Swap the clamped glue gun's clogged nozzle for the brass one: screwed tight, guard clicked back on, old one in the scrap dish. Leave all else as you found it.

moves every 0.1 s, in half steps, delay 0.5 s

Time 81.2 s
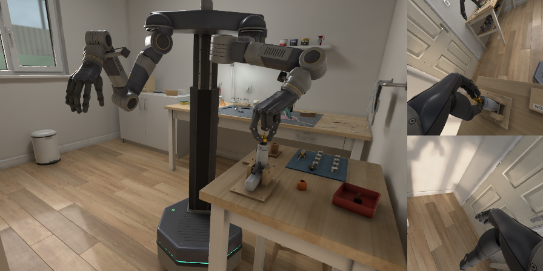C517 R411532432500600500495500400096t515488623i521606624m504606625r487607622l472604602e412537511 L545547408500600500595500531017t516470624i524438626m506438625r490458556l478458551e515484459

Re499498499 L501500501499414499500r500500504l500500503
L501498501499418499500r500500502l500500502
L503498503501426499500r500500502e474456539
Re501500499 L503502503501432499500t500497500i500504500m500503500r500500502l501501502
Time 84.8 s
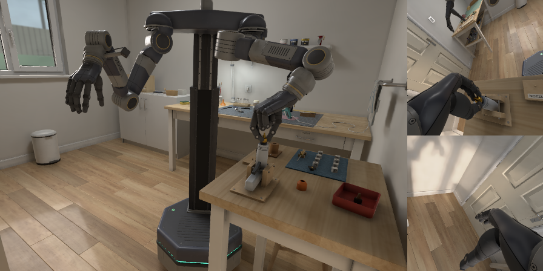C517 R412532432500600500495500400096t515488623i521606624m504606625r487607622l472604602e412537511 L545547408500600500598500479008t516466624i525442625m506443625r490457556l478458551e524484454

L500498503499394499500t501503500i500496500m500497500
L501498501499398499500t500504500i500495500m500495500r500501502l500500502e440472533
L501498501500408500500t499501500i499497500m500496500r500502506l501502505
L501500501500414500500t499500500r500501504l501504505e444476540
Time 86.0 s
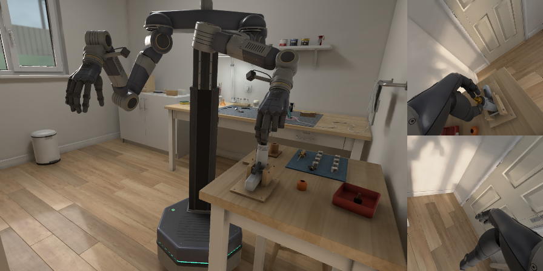C517 R411532432500600500495500400096t515488623i521606624m504606625r487607622l472604602e413536511 L545548408500600500536500593021t515471624i524436626m506435625r490461564l478461558e497472473

L503500500500448497500r500500501
L501496499499454499500
L501498499499454501500e476564527
L504500501500452500500t500496500i500505500m500504500e476592529
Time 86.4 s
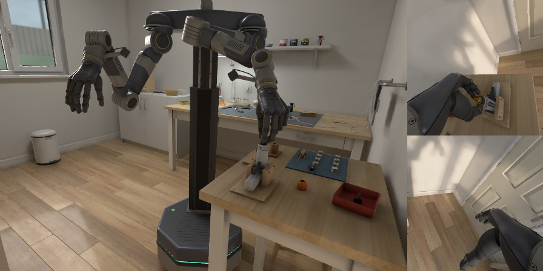C517 R411532432500600500495500400096t515488623i521606624m504606625r487607622l472604602e413536511 L545548408500600501477499597021t515471624i524436626m506435625r490460565l478461559e491463482

L503500503500448500500i500506500m500505500
L503498503500448500500t500496500i500506500m500505500
L504498501500466500500t500496500i500506500m500505500
Lt500501500i499501500m500505500
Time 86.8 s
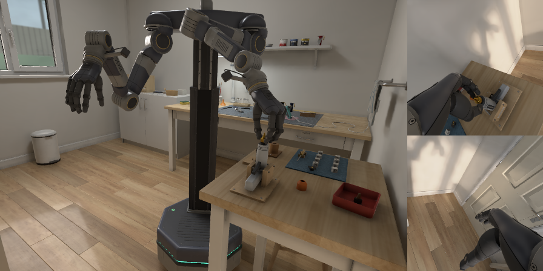C517 R411532432500600500495500400096t515488623i521606624m504606625r487607622l472604602e412536511 L545547408500600501446500584021t515471624i524436626m506435625r490460566l478461559e490462485

Lt501495499i499504499m500502499
Lt502484495i498507497m499505497r500500497l500499498
L501500504500504500500t502481493i498509496m499506496l501500497
L501500501500524500500t502482494r500500497l501499497
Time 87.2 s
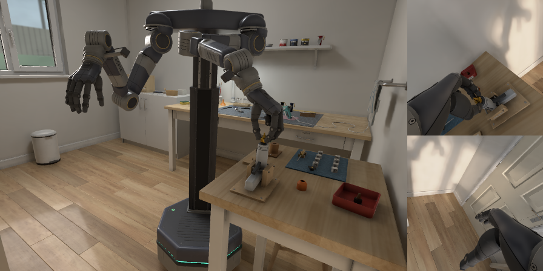C517 R411532432500600500495500400096t515488623i521606624m504606625r487607622l472604602e412536511 L545547408500600501417500556013t515468624i524441626m506440625r490460566l478461559e486480490

L501500501499544501500t502481494i498511497m500508497r500500497l501499498e502450490
L503500503499550501500t502480493i498512496m500509496r500500497l501500498e512420478
L503500503500548500500t501479493r500500497l500500498
L503502503500548500500t501478492i497512495m500510495r500500497l500500498e522440473
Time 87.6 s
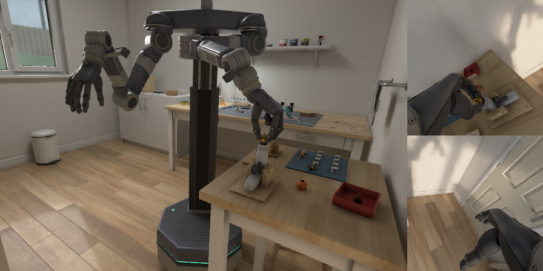C517 R411532432500600500495500400096t515488623i521606624m504606625r487607622l472604602e412536511 L545547408500600501416500555010t515467624i524443626m506442625r490460564l478461558e486480490

L503502503500548500500t501478491l500500498e516474479
L503500503500552500500t501476490i497512495m499511495r500499498l500499498
L503500503500560500500r500499498l500499498
L503500500499564499500t501477491
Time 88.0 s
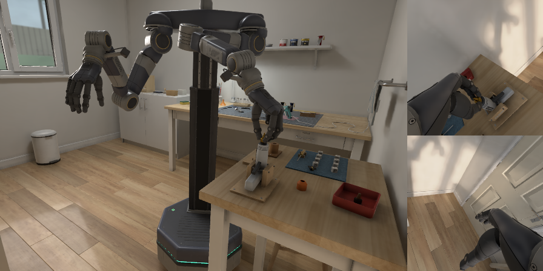C517 R411532432500600500495500400096t515488623i521606624m504606625r487607622l472604602e412536511 L545547408500600500437500577008t516466624i524443626m506442625r490460561l479460555e488465487

L503500500499568499500
L503500500500578500500r499499499l500499499e535536450
L503500500500588500500
L503500500499588501500e555526439
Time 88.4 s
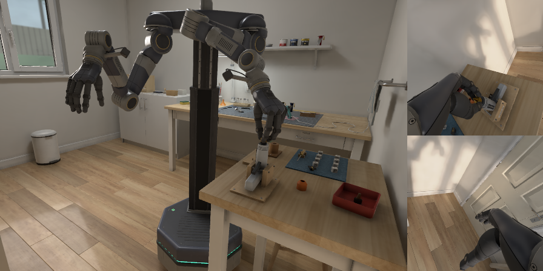C517 R411532432500600500495500400096t515488623i521606624m504606625r487607622l472604602e412537511 L545547408500600501469499595008t516465624i524443626m506442625r490459558l479459552e491463482

L503500500500584503500t500477491r500498499
L503500500501584501500e560518447
L503500500500586500500
L501500501500592500500
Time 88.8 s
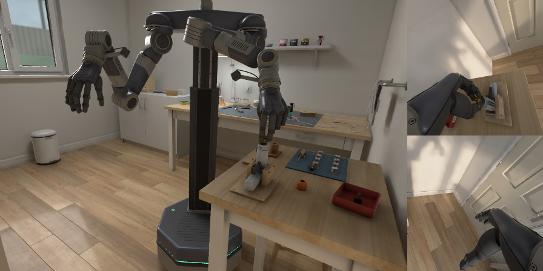C517 R411532432500600500495500400096t515488623i521606624m504606625r487607622l472604602e412536511 L545547408501600500523500597008t516466624i524443626m505442625r490459556l478458551e498471473

L500500500500600500500e561528463
L500500500503608500500
L501500501503606500500t499477491m500509496e560524473
L501500501500586500500
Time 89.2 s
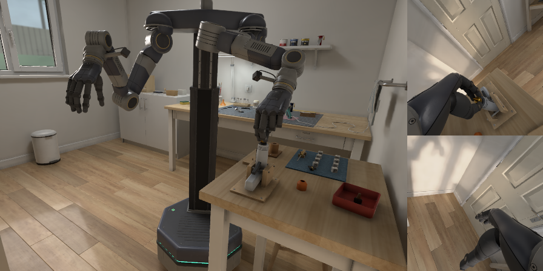C517 R411532432500600500495500400096t515488623i521606624m504606625r487607622l472604602e412537511 L545547408500600499577500564008t516466624i524443626m505443625r490457556l478458551e510476462

L501500501500554500500t499483494i498509497m500506497
L500500503501506499500t500495499i499503499m500502499
L500500503501462499500t500501500i500499500m500499500
L500500503501424499500t500502500i500498500m500498500e466482514
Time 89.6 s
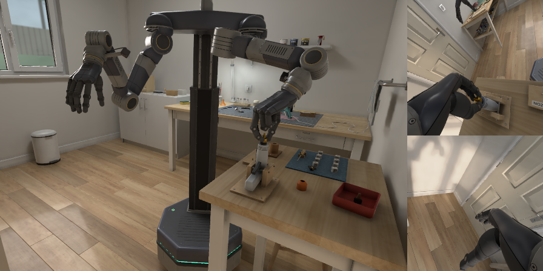C517 R412532432500600500495500400096t515488623i521606624m504606625r487607622l472604602e412537510 L546548408500600499600500494008t516466624i524443626m505443625r490457556l478458551e523481455

L500500503501402499500t500503500i500497500m500497500
L500500503501396499500t500504500i499496500m500496500e446474527
L501500504500400500500t500504500i499495499m500496500r500501502l500501501
L501500504500408500500m501497500r500502506l501502505e440472539
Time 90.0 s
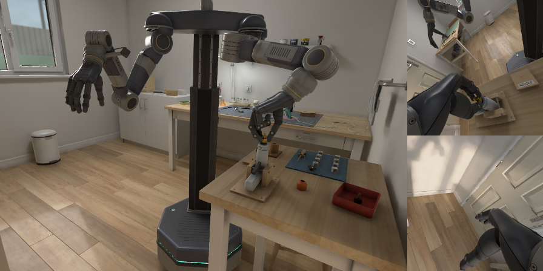C517 R412532432500600500495500400096t515488623i521606624m504606625r487607622l472604602e412537510 L546548408500600499596500471010t516467624i525442626m505442625r490457556l478458551e524482454

L501500504500414500500t499500500r500502504l500502504
L501498501500420500500r500501506l501501506
L501498501501420499500r500501505e450480549
L501500501501416499500r500501505l501501504
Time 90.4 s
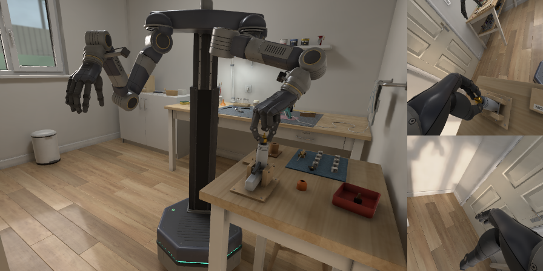C517 R411532432500600500495500400096t515488623i521606624m504606625r487607622l472604602e413536511 L545548408500600500591500541018t516471625i524438626m505438625r490457556l478458551e512477461

L501498501499414499500m500499500r500500502l500500502e450472560
L503498503499420499500r500500501l500500501
L503500503501428499500e478462538
L501502501501434499500t500496500i500502500m500503500e495444521
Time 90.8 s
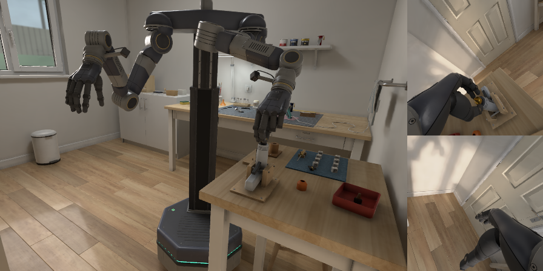C517 R411532432500600500495500400096t515488623i521606624m504606625r487607622l472604602e412537511 L545548408500600500548500588022t515472625i524435625m506436625r490459563l479461557e500472470

L501498499500442500500t500494500i500504500m500504500
L501496499499452499500m500504500
L501500499499456499500t500495500i500504500m500504500
L501498499500454500500t500500499i500504500m500504500e473572526
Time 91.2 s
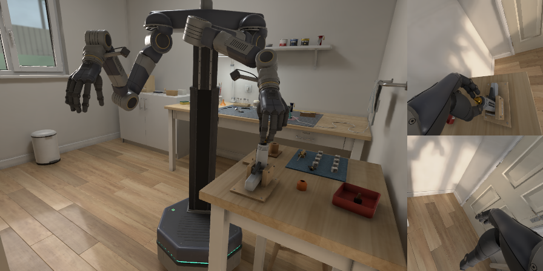C517 R411532432500600500495500400096t515488623i521606624m504606625r487607622l472604602e412537511 L546548408500600500487500599022t515472625i524435625m506435625r490460566l479461560e492465481

L504498501500454500500t501500499i500504500m500505500e471600531
L503500503500450500500i500505500m500499500
L501500501500454500500t501492498i499501499m500502498
L501500501500490500500t502482496i498504498m500506497r500500498l500500498
